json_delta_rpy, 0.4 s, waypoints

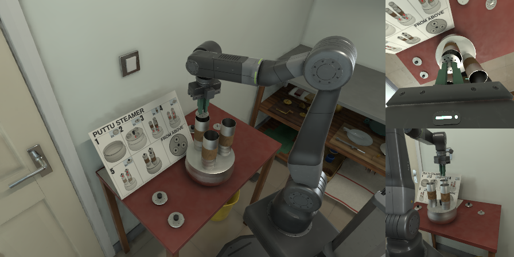R 464 167 313, 0 0 -100, 0 -100 0, 11. Base. Camera -190 590 916, 64 -38 -67, -47 -88 4

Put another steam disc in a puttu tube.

{"arm": {"position": {"x": 2.5, "y": -5.2, "z": -5.0}, "rotation": {"roll": -0.3, "pitch": 0.0, "yaw": 0.0}, "grip": 0.00}, "base": {"forward": 0.0, "left": -0.1, "turn_left": 0.0}}
